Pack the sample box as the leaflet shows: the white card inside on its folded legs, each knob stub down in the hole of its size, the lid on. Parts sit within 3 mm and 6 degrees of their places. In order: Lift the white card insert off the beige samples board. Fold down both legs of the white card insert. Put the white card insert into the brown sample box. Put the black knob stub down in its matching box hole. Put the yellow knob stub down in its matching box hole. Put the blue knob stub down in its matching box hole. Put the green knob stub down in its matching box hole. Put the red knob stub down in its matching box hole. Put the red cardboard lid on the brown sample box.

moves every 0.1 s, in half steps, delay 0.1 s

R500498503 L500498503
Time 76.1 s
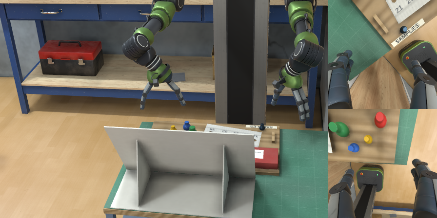C531 R481753676503600493400504506126t500425646i512574647m488574647e492683761 L591753655498600492445506583126t500575645i512426647m488426647e610679729

R500492503
R500480503
R500462503
R502442501
R502436501
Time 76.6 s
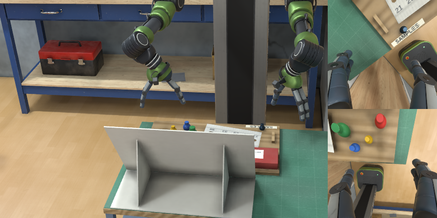C531 R481751676503600493400504506126t500425646i512574647m488574647e492683761 L591753655498600492445506583126t500575645i512426647m488426647e610679729

R502442501
R500460503
hold
hold
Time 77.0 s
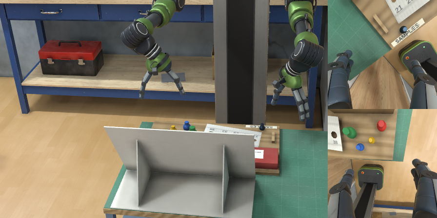C531 R481742676503600493400504506126t500425646i512574647m488574647e492684762 L591753655498600492445506583126t500575645i512426647m488426647e610679729

hold
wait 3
R502498504
hold
hold
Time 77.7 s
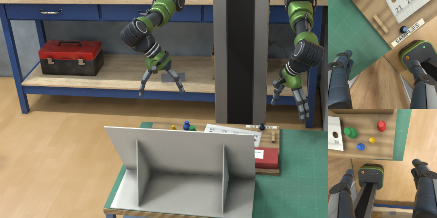C531 R481741676503600493400504506126t500425646i512574647m488574647e492684762 L591753655498600492445506583126t500575645i512426647m488426647e610679729

hold
B501500500
B506497503
B514492508
R498500499 B524487513
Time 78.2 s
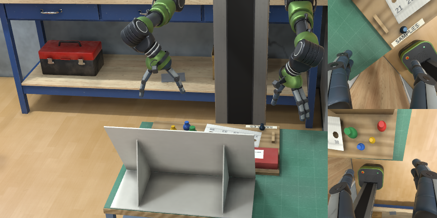C531 R481740675503600493400504506126t500425646i512574647m488574647e492684761 L591753654498600492444506583126t500575645i512426647m488426647e610679728

B534482518
B541479521
B546476524
B549475526
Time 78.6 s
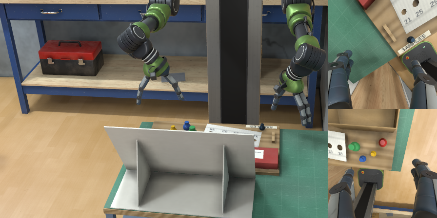C531 R478741656504600494400504500126t500425646i512574647m488574647e483684739 L589753642499600492440506580126t500575645i512426647m488426647e603678715

B550475527
B548476525
B544477523
B539480521
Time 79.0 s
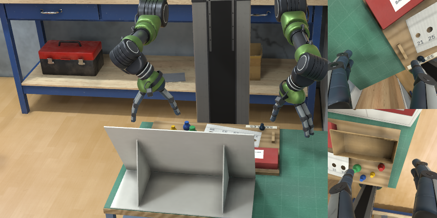C531 R475741631504600494400504492126t500425646i512574647m488574647e474684716 L587753625500600492434506575126t500575645i512426647m488426647e596679700

B531484517
B522488512
B513493507
hold
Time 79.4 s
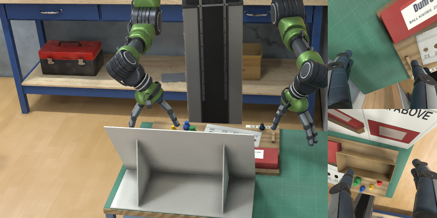C531 R475741617505600494401504488126t500425646i512574647m488574647e471684705 L587754616500600492431506572126t500575645i512426647m488426647e593679694

hold
hold
hold
hold
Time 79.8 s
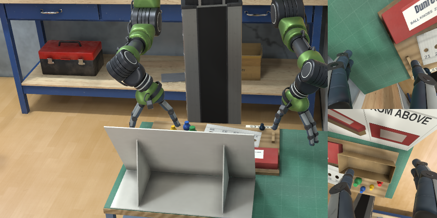C531 R475740617504600494401504488126t500425646i512574647m488574647e471684703 L587753616500600492430506571126t500575645i512426647m488426647e593679693

hold
hold
hold
R501496506
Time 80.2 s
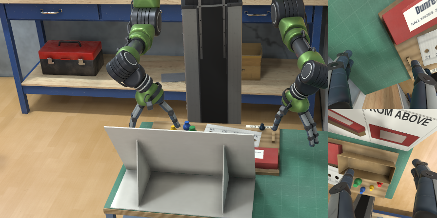C531 R475741616504600494401504488126t500425646i512574647m488574647e471684703 L587753615500600492430506572126t500575645i512426647m488426647e593679692

hold
hold
hold
hold
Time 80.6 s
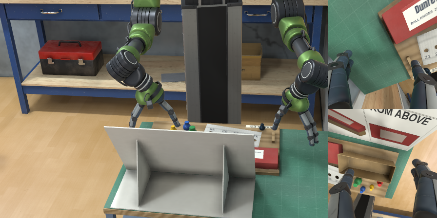C531 R475740617504600494401504488126t500425646i512574647m488574647e471684703 L587753616500600492430506571126t500575645i512426647m488426647e593679692

R511498509488490499500t500505500i500495500m500495500 L496498502500498503500t500492500i500508500m500508500
R525496520477478497500 L492498504t500488500i500512500m500512500
R554494538468470495500 L483496505501494508500t500488500i500512500m500512500
R580492550465466496500t500504501i500498501m500498501 L473494505500492513500t500489500i500511500m500511500
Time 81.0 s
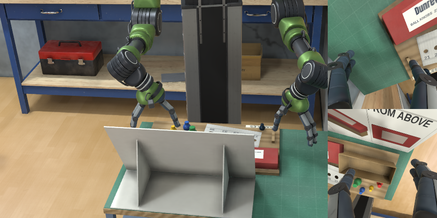C531 R476741617505599489402504483124t500429646i512570647m488570647e471685706 L587753615499600492430505571118t500569646i512433647m488433647e593679692

R603490563462466496500t500512503i500491502m500491502 L465492503502488517500t500489500i500511500m500511500
R615490568461466497500t500504501i500497501m500497501 L460492502502486520500t500489500i500511500m500511500
R616490569462468500500t500508501i500493501m500493501 L457490499503486522500t500489500i500511500m500511500
R607490564462468503500t500494498i500504498m500504498 L456488501504486524500t500489500i500511500m500511500
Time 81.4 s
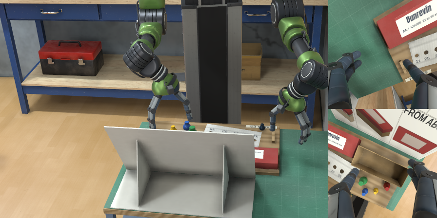C531 R491739625511595471407500464109t500437648i512564648m488564648e476691721 L582753616492599493426499567091t500555646i512446647m488446647e593679692

R584492551462468503500t500494498 L456486501504486524500t500489500i500511500m500511500
R559496539462466506500 L456486501505486522500t500489500i500511500m500511500
R531498522468454515500 L456484501505486522500t500489500i500512500m500512500
R514498511475436531500 L456482501505486522500t500488500i500512500m500512500
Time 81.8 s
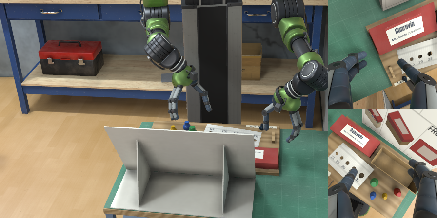C531 R507738633515587453415488449117t500432646i512567647m488567647e479693737 L574751616479598494421487561066t500542646i512459647m488459647e593679692

R505498504477416548500i500501500m500501500 L457480499507484523500t500488500i500512500m500512500
R502498501479400560500 L459480501507486523500t500487500i500513500m500513500
R500500503478392567500 L462480500507486523500t500487500i500513500m500513500
R500498503478388570500 L462478503507486523500t500496499i500502499m500502499
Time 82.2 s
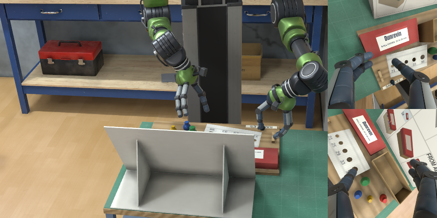C531 R509738634517583448449462423119t500431646i512568646m488568646e479693735 L567748615468595496419475553038t500528646i512473647m488473647e592679692

R502498504478388570500 L462476503507486523500t500490497i500508498m500508498
R502498504478388570500 L463474502507486523500t500496500i500504500m500504500
R499498504477388571500 L464472500507488523500t500491497i500508498m500508498
R499498504477388571500 L466470501509488525500t500482492i500514495m500514495
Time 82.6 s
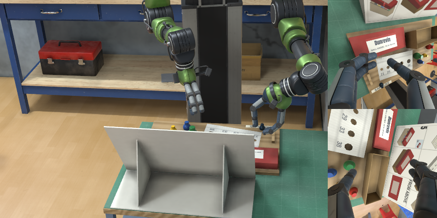C531 R509738634518584448521445419120t500431646i512568646m488568646e481693732 L560744615456590497419462545019t500518644i512481646m488481646e592679693

R498498503477388571500 L467470500510488523500t500498500i500502500m500502500
R500498503477386571500 L469470501510488523500t500493498i500506499m500506499
R499498502474386571500 L469470501510488523500t500510505i500494503m500494503
R499500504474386571500 L469468501510490523500t500508503
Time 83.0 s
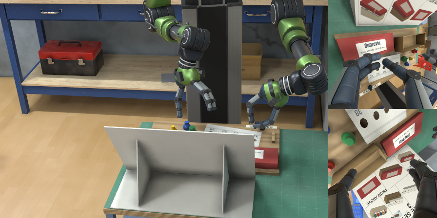C531 R509738634518584449582458460120t500431646i512568646m488568646e482693736 L555739615445584498422450538004t500509642i512488645m488488645e592679693

R498500503474388571500 L472466501510490523500i500495502m500495502
R499500504476388570500 L473464499510490523500
R498498503478398564500 L476464499511490524500
R499500504481410556500 L476464499511490524500
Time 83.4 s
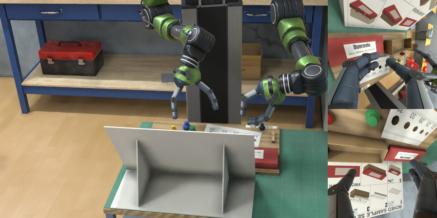C531 R509738634517584449597495524120t500431646i512568646m488568646e478694745 L550734615435576499427438530015t500517645i512485646m488485646e592679693

R505500507494432543500 L478464498511490524500
R514502508510450536500 L478462498511492524500
R530502514519464530500 L480462500511492524500
R545506520525468530500 L483462499511492524500
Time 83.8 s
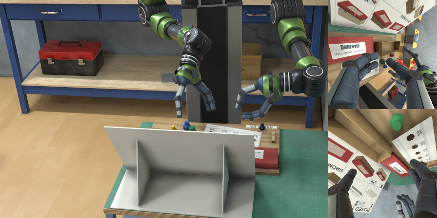C531 R509738635515587453575521563120t500431646i512568646m488568646e475694750 L546728614425567500435427521016t500517645i512484646m488484646e592679693

R562514531527470527500 L484462498513492523500
R573522537530470526500 L486460499513492523500
R574536538531468525500 L486458499511492524500
R567548535533468523500 L487458500511494524500
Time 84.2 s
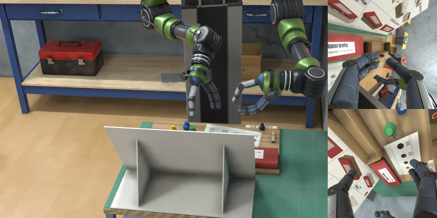C531 R518740639507595468559521578120t500431646i512568646m488568646e478694744 L543722613417556501444418513016t500517645i512484646m488484646e592679693

R553560526532468520500 L490460500511494524500
R539570518534468519500 L491460498511494524500
R524570511533468516500 L492460497513494523500
R513566506532468515500 L494464498511496521500
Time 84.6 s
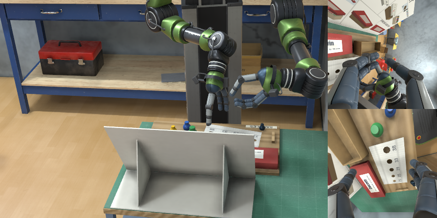C531 R528750644499599487541512590120t500431646i512568646m488568646e484693737 L541715613410544502456410505016t500517645i512484646m488484646e592680694

R506550505523478510500 L496472499508498516500
R502536504 L496480502504498511500
hold
L498492503
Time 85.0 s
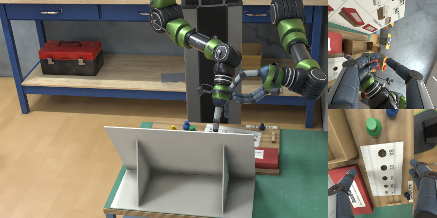C531 R530759645493600501528501596120t500431646i512568646m488568646e488692731 L540710612406535502465406500016t500517645i512484646m488484646e592680694

hold
R499500502
hold
hold
hold
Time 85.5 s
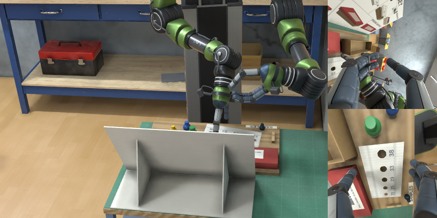C531 R530760645493600501527501596120t500431646i512568646m488568646e488692731 L540709612406534502466406499016t500517645i512484646m488484646e592680694

L499498504
L498496506
hold
hold
L498498503502500501500
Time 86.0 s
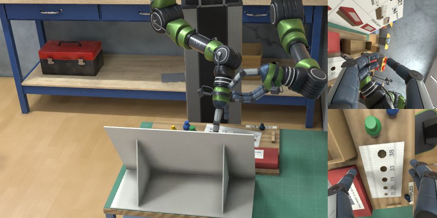C531 R530760645493600501527501596120t500431646i512568646m488568646e488692731 L540709613406534502466406499016t500517645i512484646m488484646e592680694

hold
hold
hold
R500510503500498500500
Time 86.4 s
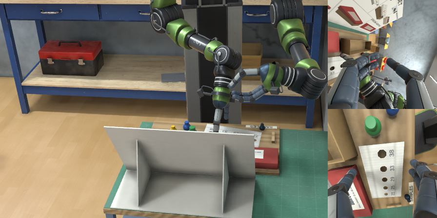C531 R530760645493600501527501596120t500431646i512568646m488568646e488692731 L540709613406534502466406499016t500517645i512484646m488484646e592680694

R499520504503498500500
R499530504
R498534503
R498532503
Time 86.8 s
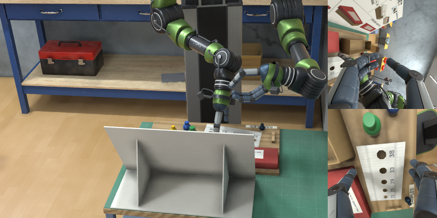C531 R530764645493600503526499596120t500431646i512568646m488568646e488692730 L540709613406534502466406499016t500517645i512484646m488484646e592680694

R498530503
R499524502
R499522502
hold
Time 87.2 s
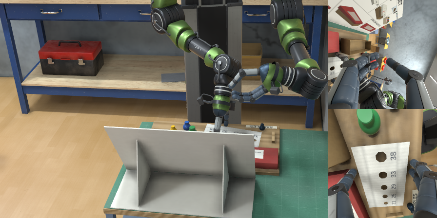C531 R529769645493600503526499596120t500431646i512568646m488568646e489692729 L540709613406534502466406499016t500517645i512484646m488484646e592680694

hold
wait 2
Rt500508500i500491500m500491500 Lt500503500i500497500m500497500
Rt500502501i500498501m500497501
Rt500507502i500495502m500493502 Li500497500m500497500
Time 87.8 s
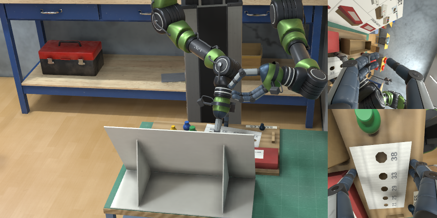C531 R530770645493600503526499596118t500432646i512567647m488568646e489692729 L540709613406534502466406499017t500518645i512484646m488484646e592680694

Rt500512502i500492501m500489502
R498496503t500513501i500490501m500488502 L501500506
R498486503t500512501 L501500508
R498470503i500490501 L504504518
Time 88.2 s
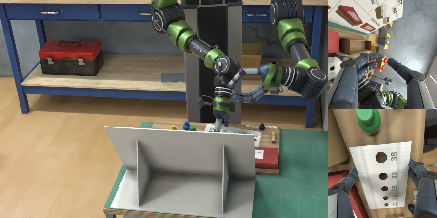C531 R530770645493600503526499596107t500438647i512562647m488563647e489692729 L540709613406534502466406499022t500520645i512481647m488481647e592680694

R499454502 L506506528
R498436503500498497500 L509510543500502500500
R496416505501496493500 L515512555
R477404510500492484500 L516518566500504500500
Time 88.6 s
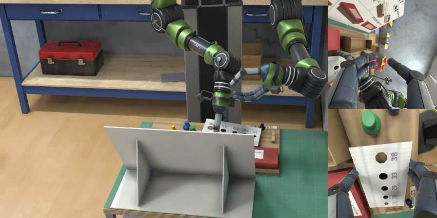C531 R529764645493600503526499597106t500438646i512562647m488562647e488692730 L541710616406534502466406499022t500520645i512481647m488481647e592682698

R446406516497488475500 L515522575
R413420526496484466500 L509524579498504499500
R391432531495482461500 L504526582
R383442535495480458500 L497528582500504500500
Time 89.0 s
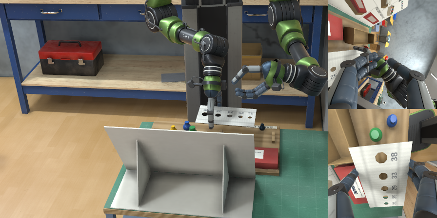C531 R523749647505600502520497598106t500438646i512562647m488562647e481694739 L544714627406534503466406499022t500520645i512481647m488481647e592687708

R386448535495480461500 L490532581
R405456530494484465500 L486532576
R430466521494488475500 L484532572499504502500
R457480512497492485500 L483530563
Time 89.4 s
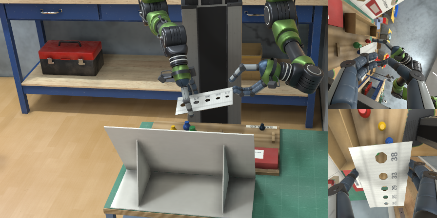C531 R505740653527596501509496600106t500438646i512562647m488562647e476693754 L543719640406534505466406500022t500520645i512481647m488481647e591691720

R479490507 L485526554
R492496504500498497500 L488520541
L492512529
Rt500510502m500493501 L495506519
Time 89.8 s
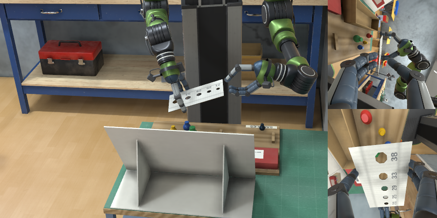C531 R500738654534594501505497600106t500438646i512562647m488562647e477693757 L540723649406534506466406501022t500520645i512481647m488481647e590692727

hold
hold
hold
hold
hold
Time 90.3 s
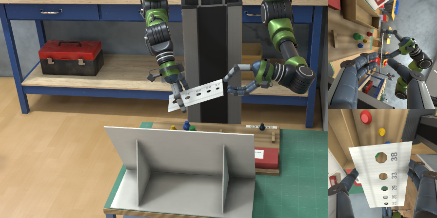C531 R500738654534594501505497600106t500438646i512561647m488562647e477693757 L540724652406534506466406501022t500520645i512481647m488481647e590693729

L492506504503500502500
L482512506503498505500
L469516506
L458518508
L447518506
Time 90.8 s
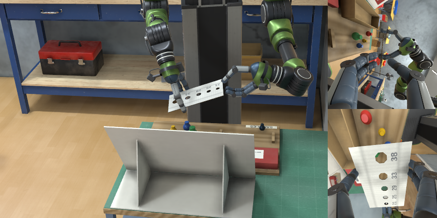C531 R500738654534594501505497600106t500438646i512561647m488562647e477693757 L537726652405532506468405499022t500520645i512481647m488481647e590693729

L437520506
L432520505
L429522506
L439518506
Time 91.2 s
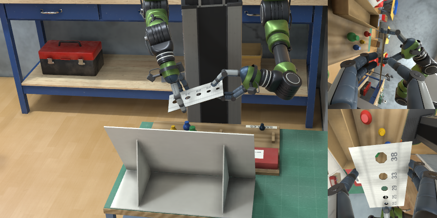C531 R500738654534594501505497600106t500438646i512561647m488562647e477693757 L528729653405531506469405499022t500520645i512481647m488481647e588693728

L455516505
L473508505
hold
hold
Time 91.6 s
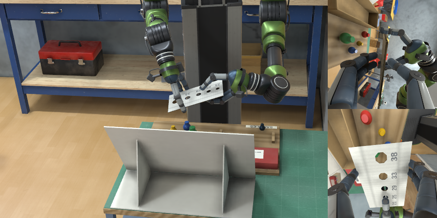C531 R500738654534594501505497600106t500438646i512561647m488562647e477693757 L519732653405531506469405499022t500520645i512481647m488481647e587692727

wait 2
Ri500490502m500494501
hold
L502500501
hold
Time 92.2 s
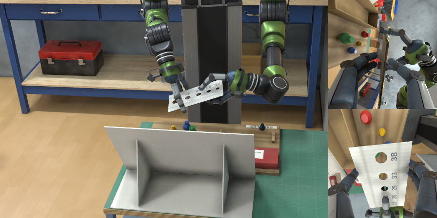C531 R500738654534594501505497600106t500438646i512561647m488562647e477693757 L519732653405531506469405499022t500520645i512481647m488481647e587692727

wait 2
L500498500t500497500i500504500m500504500
Lt500496500i500505500m500505500
Lt500496500
Lt500496500i500505500m500505500
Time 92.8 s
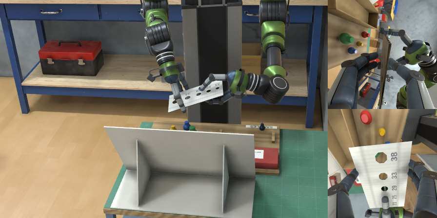C531 R500738654534594501505497600106t500438646i512561647m488562647e477693757 L519732653405531506469405499017t500518645i512483647m488483647e587692727

Lt500496500i500505500m500505500
Lt500496500i500505500m500505500
Lt500496500i500505500m500505500
Lt500496500i500505500m500505500
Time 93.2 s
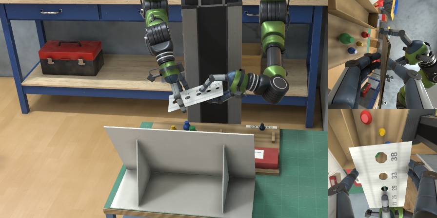C531 R500738654534594501505497600106t500438646i512561647m488562647e477693757 L519732653405531506469405499007t500513645i512489647m488489647e587692727

Lt500496500i500505500m500505500
Lt500496500i500504500m500504500
Lt500499500i500501500m500501500
Lt500494497i500505497m500505497
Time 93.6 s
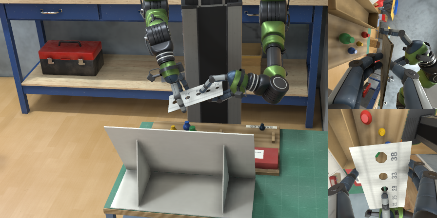C531 R500738654534594501505497600106t500438646i512561647m488562647e477693757 L519732653405531506468405499000t500509645i512494647m488494647e587692727

Lt500488494i500510495m500510495
Lt500484491i500513493m500513493
Lt500485492i500512494m500512494
Li500513494m500513494
hold
Rt500505501i500494501m500497500
Rt500501500i500500501m500500501
Rt500498500i500502500m500502500
Ri500502500
